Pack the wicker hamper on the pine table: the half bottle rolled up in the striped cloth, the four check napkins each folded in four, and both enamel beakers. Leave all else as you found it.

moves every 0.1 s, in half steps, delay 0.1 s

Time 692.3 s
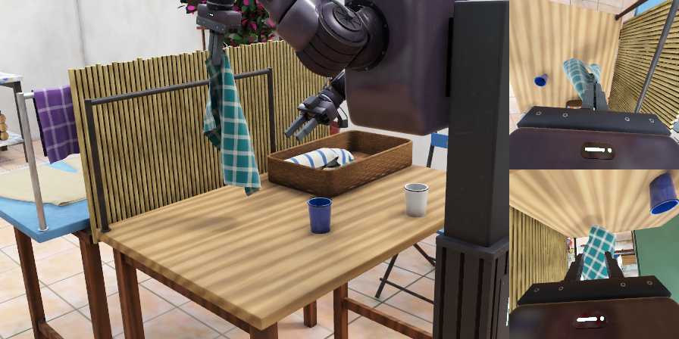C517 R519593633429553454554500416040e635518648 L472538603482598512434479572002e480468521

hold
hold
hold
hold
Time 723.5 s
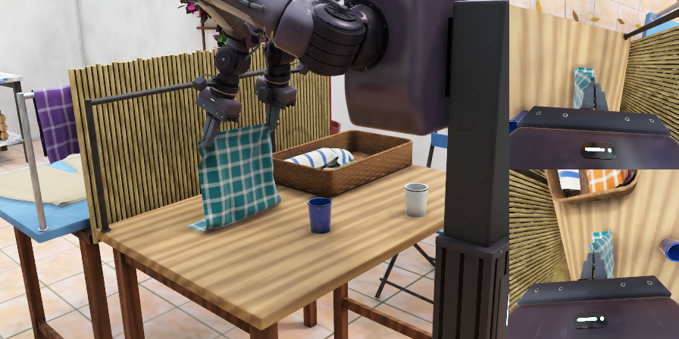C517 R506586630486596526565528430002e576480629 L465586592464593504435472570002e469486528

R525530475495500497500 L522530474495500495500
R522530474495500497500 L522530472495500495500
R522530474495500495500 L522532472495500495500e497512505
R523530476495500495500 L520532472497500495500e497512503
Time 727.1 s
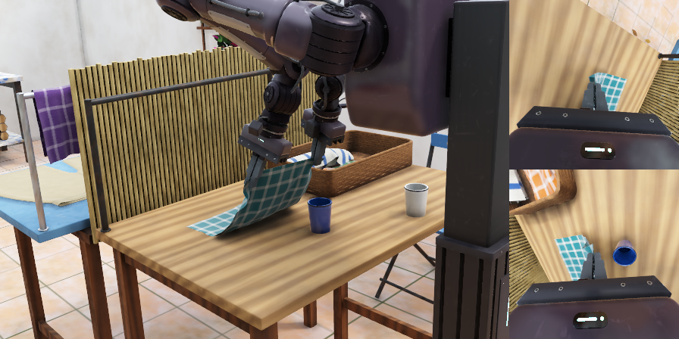C517 R532603601482595526555532423002e572488631 L491603563462592506422464551002e467495531

R510496491505504503500 L507496488507494502500e511486510
hold
R504498499 L500498494
hold
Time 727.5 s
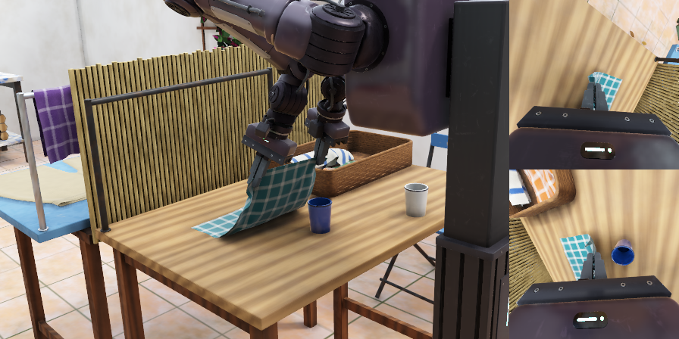C517 R533602600480594528553534422002e570488629 L493603562460591508420461547002e469493533

hold
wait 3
R499502502500498498500 L494502500498502500500
R494508508499498496500 L489506505496504499500
R488514516499496494500 L484512510493508498500
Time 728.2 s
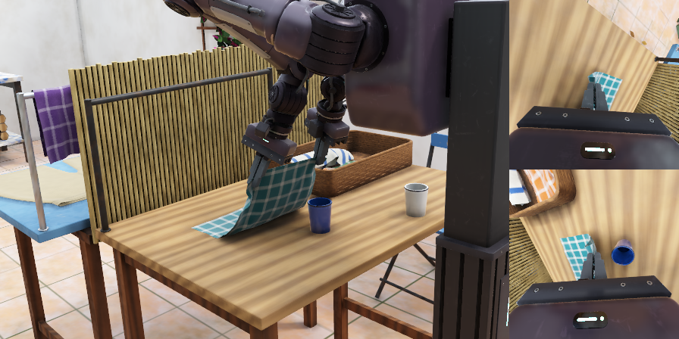C517 R533603600481594528554534423002e571488630 L492603562460591508421461547002e469493533

R482516519497496495500 L479518516493510496500
R483518521496496493500 L476520519490510494500
R481520521496494493500 L476520521490512494500
R481522521496494493500 L478520518490512494500
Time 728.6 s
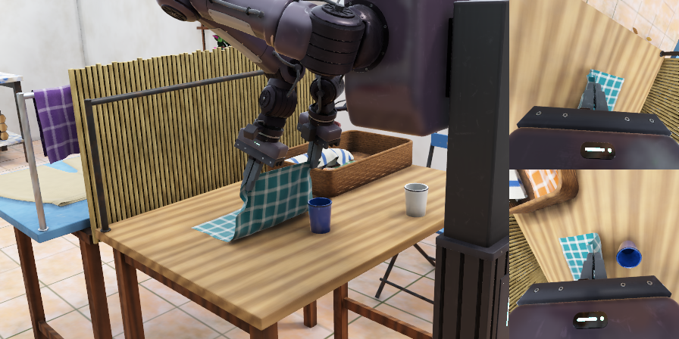C517 R529606604484596525557530424002e572490632 L488606566464593505423467555002e467495531

R483522521494494493500 L478522518492512494500
R482522519494494493500 L477524516492514494500
R482526519494494493500e504536517 L479524516492514492500e487532489
R482526519494492493500e507540519 L481526515492512492500e485536489
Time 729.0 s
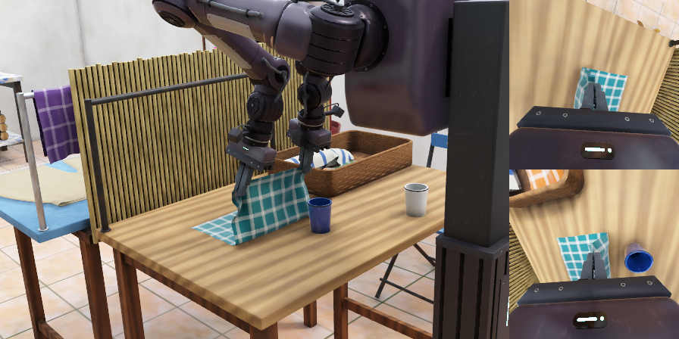C517 R525611609488597520562523425002e572494633 L483611571468595502428475564002e466498531

R482526519494492493500e506538515 L481526515492512492500e485534491
R482526519494494493500e503540514 L480526518492514492500e488536493
R484526519494494493500e502536510 L480526518494514491500e494528500
R482524519495492495500e502534510 L479524516494512491500e495530497
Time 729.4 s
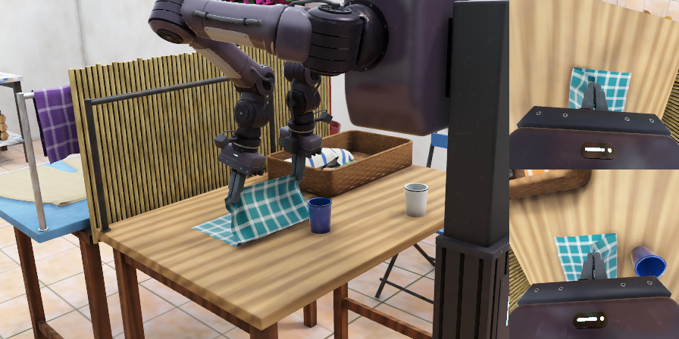C517 R520617613492599515567516428002e573503637 L479617575474597498433484572002e463506529

R481522521495492495500e504536509 L478522518496512493500e493536496
R481522521493494496500 L478524518496512493500
R481524521493492498500 L478524518496512491500
R483524521495492497500 L478522518496512491500
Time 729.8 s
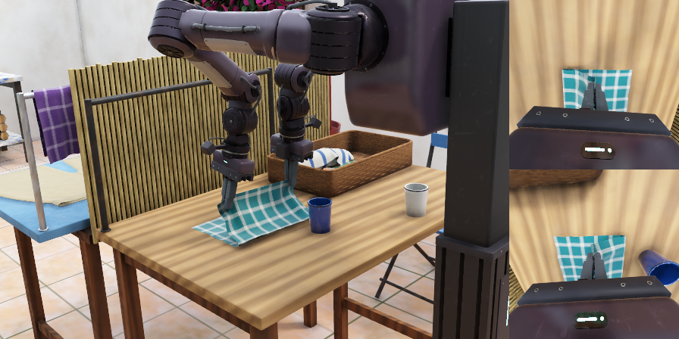C517 R516623618495599509572510431002e573510638 L475623580480598496439491579002e462512529

R481522521495492495500 L478520518498512492500e502524508
R481522521495492495500 L478520518498512492500e499534502
R481520523495492497500 L476522519498510492500
R479520524495492497500 L476522519498510492500
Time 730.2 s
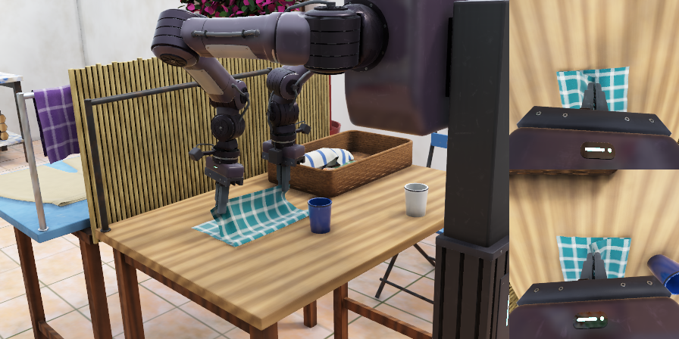C517 R511628623497600504576505435002e570514637 L470628585486599495446497584002e463517530

R479518524497494497500 L476520519498510492500
R480518526497494497500 L474516521498510492500
R480516526495492497500e485534489 L474516519500510492500
R480516526496492499500e489536490 L474516519500510492500
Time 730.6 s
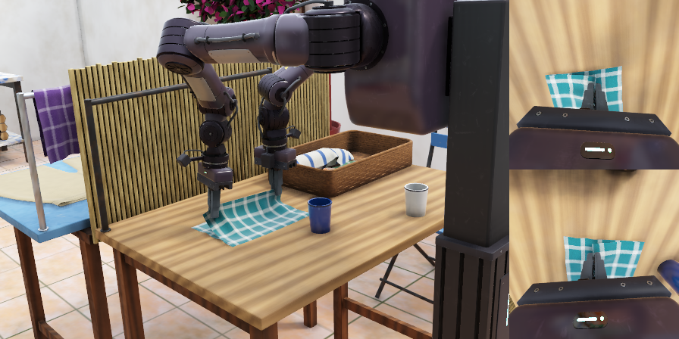C517 R506632628499600500579501439002e566518634 L465632590492599494452501588002e465521534

R480518526498494499500e483536484 L476518521500510494500
R482520525500496498500e482538480 L478520518500508494500
R487520520500496498500 L479520514500506494500
R489518515500498498500 L482516509501506496500
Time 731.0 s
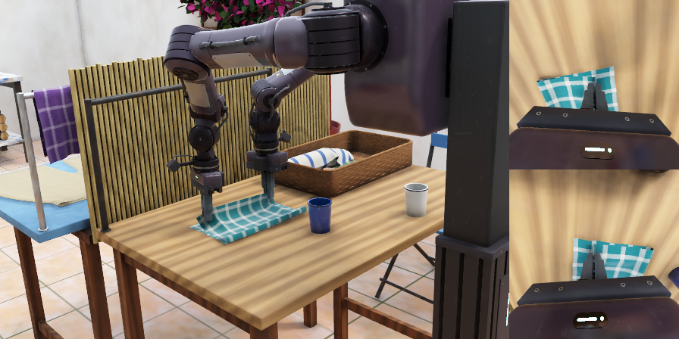C517 R501637633500600497582498443002e563526631 L461637596497600494459504591002e467524539

R494512510 L488514503
R500506506 L491508498502502500500
hold
R503502503 L497500495
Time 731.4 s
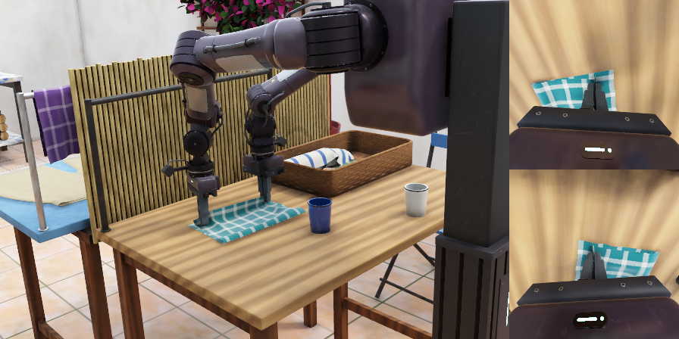C517 R499639635501600496583497444002e561529628 L458640598499600495461504592002e469527541

hold
hold
L492500502
R501500506 L489500507
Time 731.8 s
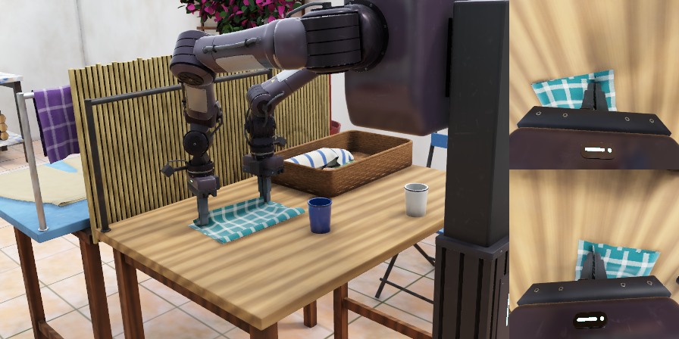C517 R499640635501600496583497444002e561529628 L458640598499600495461504592002e469527541

R497502511 L487500507
R493502512 L486502508
R493504512e490520484 L486504508
R495506512e492524484 L487504505
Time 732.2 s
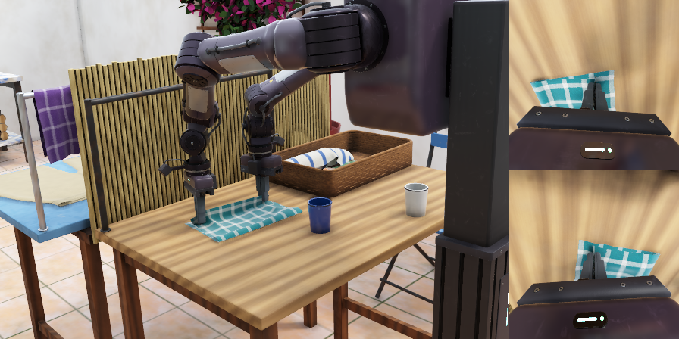C517 R497640637501600496583497444002e560530627 L456640601499600495461504592002e471528543

R498508509 L490504501
R499506504500500500510 L493506498500500500510e506518500
R502502501500500500507 L495506495500498500507
R503500503502500500514 L495504495500498500514
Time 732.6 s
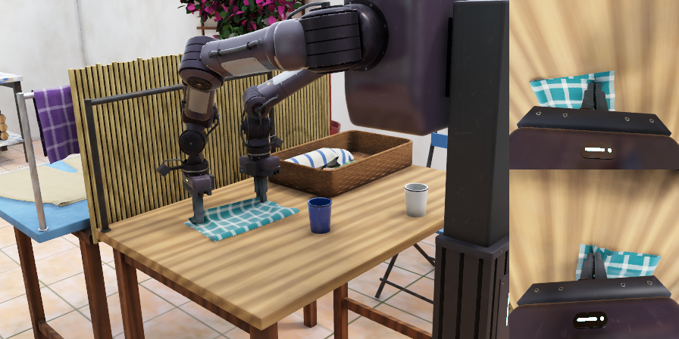C517 R496641638501600496583497444002e558533625 L455640602499600495461505592003e473530545

R499500502 L496502501
R496500499 L499500502
Re495518489
R500498498e499528490 L501498498
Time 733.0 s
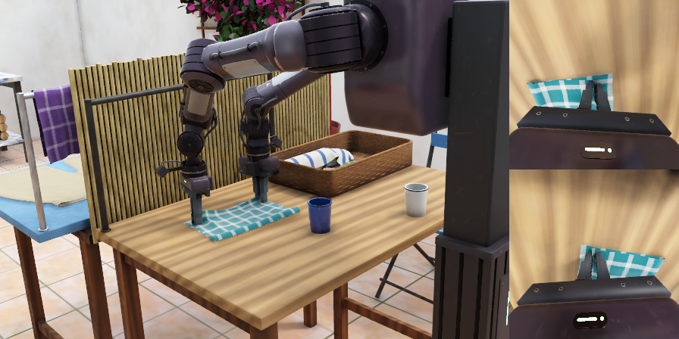C517 R496641639501600497583497444015e558534624 L454641603499600495461505592010e473531546

Re499530488
Re499528488
Re499526488
Re499524488
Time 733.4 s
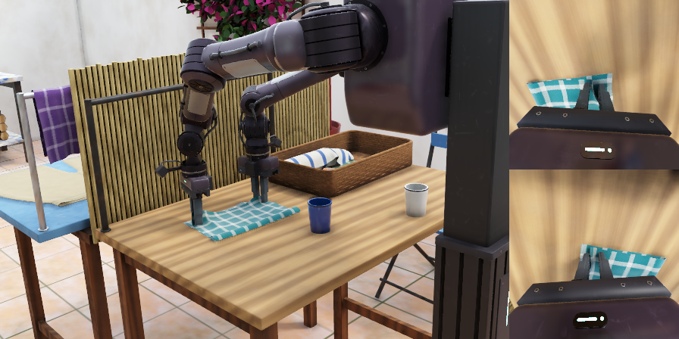C517 R496641639501600497583497444016e559539623 L454641603499600495461505592016e473531546

Re499522488
Re499520488
Re499518488
Re499518490
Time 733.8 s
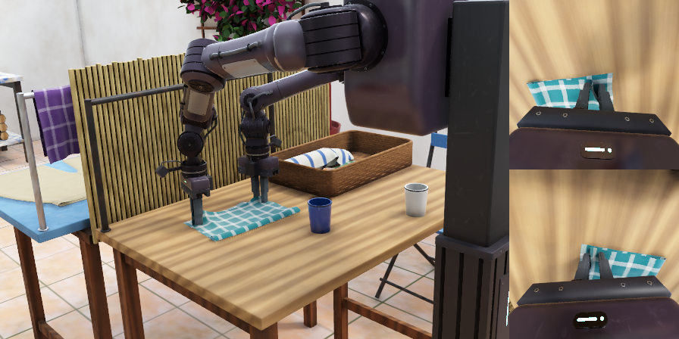C517 R496641640501600497583497444016e560544622 L454641603499600495461505592016e473531546

hold
Re500514492
Re504520491
Re504520493
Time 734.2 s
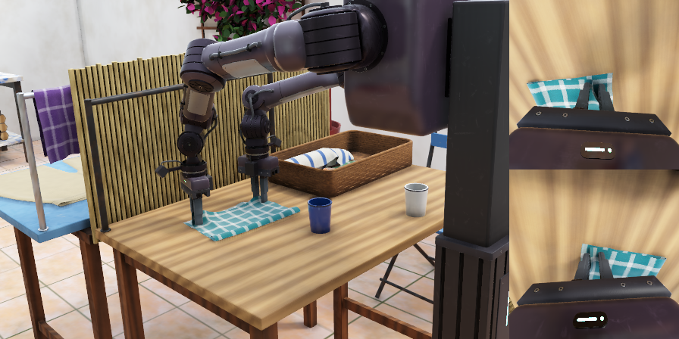C517 R496641640501600497583497444016e561547621 L454641603499600495461505592016e473531546

R501498498e504516493
Re504518493
Re507518494
Re509520494
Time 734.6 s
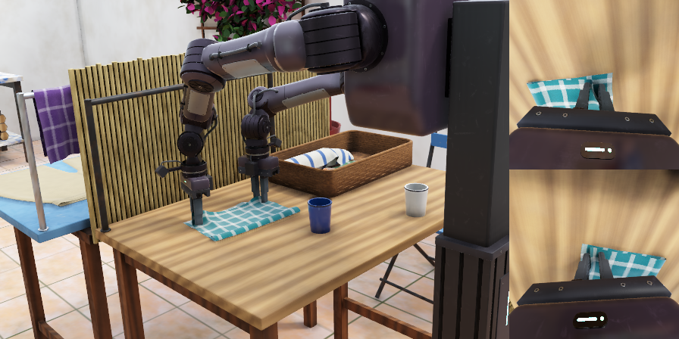C517 R496642640502600497583497444016e563552620 L454641603499600495461505592016e473531546

Re510522491
Re510522489
Re509524487
Re509526485
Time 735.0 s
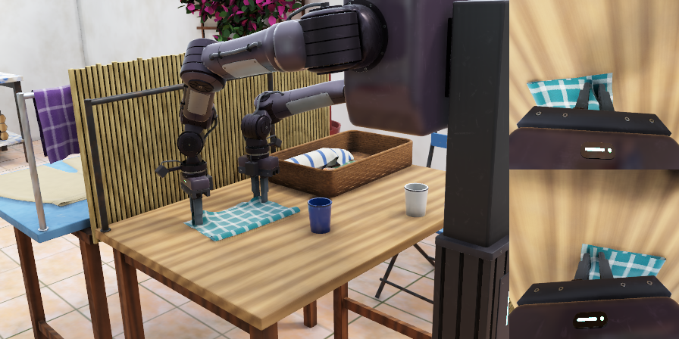C517 R496642640502600496583497444016e566558619 L454641603499600495461505592016e473531546

Re510528483
R501496498500500500506e511528481 L499498496502500500506
R500498500e505516486 L498498499
R497498503 L496498501
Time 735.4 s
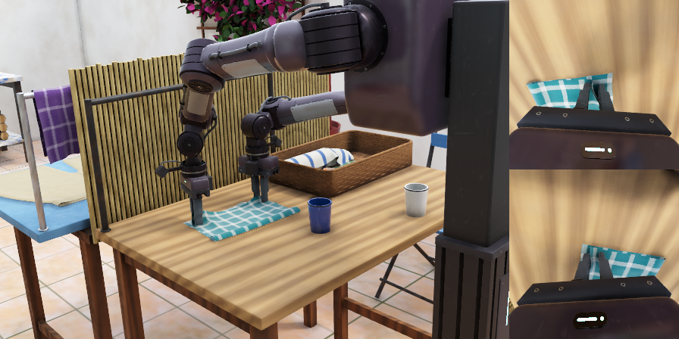C517 R496641640502600496583496444016e569564615 L453641603500600495461504592016e473531545

R495498503 L495500503
R493498506 L495500505
R491498506 L494500508
R490496509 L488500509
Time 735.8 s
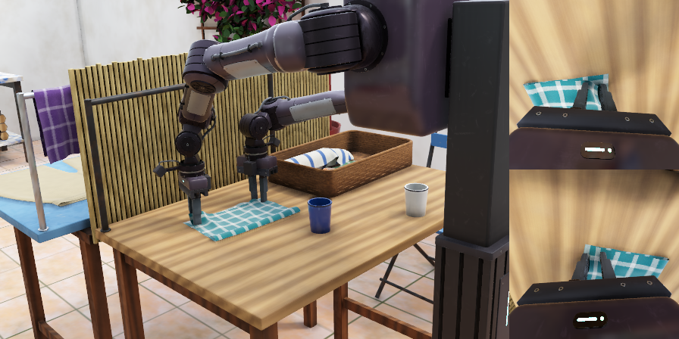C517 R494642641502600496583496444022e568564614 L452641604500600495461504592022e474532547

R488498511 L486500510
R487498514 L487498512
R485496514 L487496512
R487494512 L488494511
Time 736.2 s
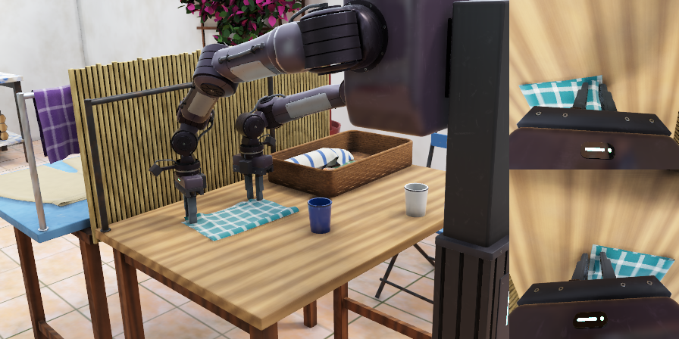C517 R491641645502600496583496444022e564559615 L449641608500600495461504592022e479535551

R490490509 L490490509
R493484506 L493482506
R497474503e500496502 L496476501
R498466500e503500503 L498468499500500500500
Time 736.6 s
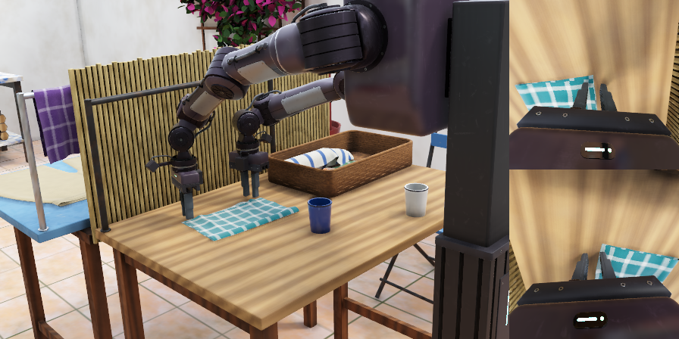C517 R489639647502600496583496444022e560553616 L446639611500600495461504592022e485537555

R501464498e501496506 L501464496
R503462497e501494506 L501462496
R503472497e499492504 L500472494
L502486493
